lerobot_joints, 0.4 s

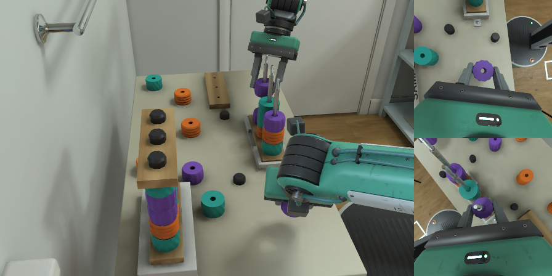R joints 100 33 -106 114 -96 46 17, 546 4 126, 21 49 -85, 92 -39 0, 46. L joints 104 70 -120 105 123 -62 103, 512 331 67, -8 -52 -85, -99 14 0, 46. Torso joints 528. Base. Camera 645 881 616, 4 -80 -59, -100 -4 -2
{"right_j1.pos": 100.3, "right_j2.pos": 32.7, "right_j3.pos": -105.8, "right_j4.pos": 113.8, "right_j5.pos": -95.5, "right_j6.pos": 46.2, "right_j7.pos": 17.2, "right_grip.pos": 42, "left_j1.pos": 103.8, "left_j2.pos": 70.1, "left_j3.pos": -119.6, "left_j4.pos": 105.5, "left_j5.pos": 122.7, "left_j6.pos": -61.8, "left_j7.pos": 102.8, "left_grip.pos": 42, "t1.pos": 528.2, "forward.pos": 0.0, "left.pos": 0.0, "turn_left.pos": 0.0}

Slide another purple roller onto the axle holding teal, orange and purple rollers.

{"right_j1.pos": 96.0, "right_j2.pos": 31.8, "right_j3.pos": -108.9, "right_j4.pos": 112.8, "right_j5.pos": -102.4, "right_j6.pos": 42.7, "right_j7.pos": 19.6, "right_grip.pos": 33, "left_j1.pos": 109.3, "left_j2.pos": 66.5, "left_j3.pos": -116.9, "left_j4.pos": 109.0, "left_j5.pos": 124.3, "left_j6.pos": -63.9, "left_j7.pos": 112.0, "left_grip.pos": 33, "t1.pos": 528.5, "forward.pos": -0.1, "left.pos": 0.0, "turn_left.pos": 0.0}
